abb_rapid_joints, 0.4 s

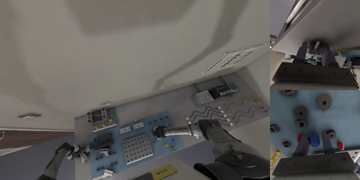R joints 11 39 -87 91 16 -53 -11, 159 -214 43, 0 0 -100, -100 2 0, 38. L joints 11 40 -48 35 84 -63 -169, 211 500 23, -37 -28 -88, 61 -79 0, 44. Torso joints 742. Base. Camera 218 -19 1009, 41 -13 -90, -30 -95 0
T_ROB_R: MoveAbsJ [10.9,39.5,-87.1,90.7,16.3,-52.6,-11.1], vmax, fine, tool0;
T_ROB_R: g_MoveTo 37.8;
T_ROB_L: MoveAbsJ [10.6,39.8,-47.8,34.5,84.0,-62.6,-168.8], vmax, fine, tool0;
T_ROB_L: g_MoveTo 43.5;
Set_torso [741.6];
Set_base [0.0,0.0,0.0];

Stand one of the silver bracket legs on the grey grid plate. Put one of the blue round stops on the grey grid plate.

T_ROB_R: MoveAbsJ [10.9,39.3,-87.1,90.7,16.3,-53.3,-11.0], vmax, fine, tool0;
T_ROB_R: g_MoveTo 0.0;
T_ROB_L: MoveAbsJ [10.4,40.0,-47.8,35.1,83.9,-62.5,-168.4], vmax, fine, tool0;
T_ROB_L: g_MoveTo 3.5;
Set_base [0.1,0.1,0.0];
